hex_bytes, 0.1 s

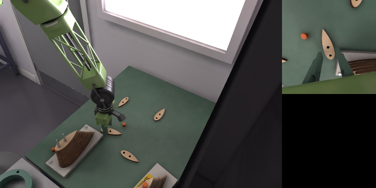R -117 805 590, 0 100 0, -25 0 -97, 39. Camera 827, 3 70 71, 100 -4 0

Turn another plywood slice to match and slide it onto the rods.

80080081E800800800A0E
